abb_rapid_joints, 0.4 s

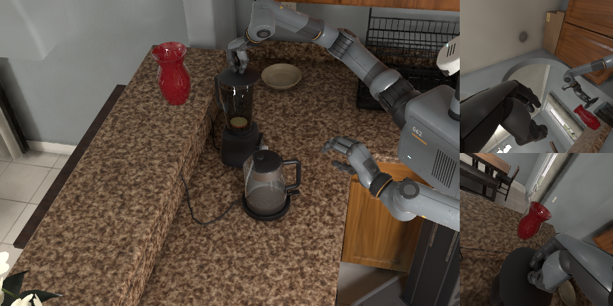R joints -31 94 64 83 -119 103 -128, 396 -636 470, 3 3 -100, 25 -97 -3, 10, tips 17 33 123, 24 57 124, 6 62 124, -13 54 121. L joints 87 82 -64 122 -137 -18 -116, 446 -60 543, 26 -87 -42, 0 44 -90, 37, tips 17 -21 123, 26 -74 125, 6 -74 125, -15 -74 121. Torso joints 821. Camera 1142 713 1540, -33 -65 -69, -86 51 -7
T_ROB_R: MoveAbsJ [-30.8,94.0,63.7,83.0,-119.4,103.3,-128.5], vmax, fine, tool0;
T_ROB_R: g_MoveTo 9.7;
T_ROB_R: Set_thumb [17.4,33.2,122.8];
T_ROB_R: Set_index [24.4,57.0,124.3];
T_ROB_R: Set_middle [5.6,61.7,124.4];
T_ROB_R: Set_ring [-13.2,53.7,121.0];
T_ROB_L: MoveAbsJ [87.2,82.1,-64.3,121.7,-137.4,-17.9,-116.2], vmax, fine, tool0;
T_ROB_L: g_MoveTo 36.8;
T_ROB_L: Set_thumb [17.2,-20.6,123.2];
T_ROB_L: Set_index [26.0,-73.7,124.9];
T_ROB_L: Set_middle [5.6,-74.1,125.1];
T_ROB_L: Set_ring [-15.0,-73.9,121.3];
Set_torso [821.0];

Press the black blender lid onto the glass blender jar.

T_ROB_R: MoveAbsJ [-32.8,96.0,60.3,77.0,-125.7,101.4,-125.6], vmax, fine, tool0;
T_ROB_R: g_MoveTo 0.0;
T_ROB_R: Set_thumb [19.6,48.1,117.9];
T_ROB_R: Set_index [23.5,47.2,120.7];
T_ROB_R: Set_middle [5.6,55.5,122.0];
T_ROB_R: Set_ring [-12.9,53.7,121.0];
T_ROB_L: g_MoveTo 37.1;
T_ROB_L: Set_thumb [17.3,-20.4,123.2];
T_ROB_L: Set_index [26.1,-74.0,124.9];
T_ROB_L: Set_middle [5.6,-74.2,125.0];
T_ROB_L: Set_ring [-14.8,-73.3,121.3];
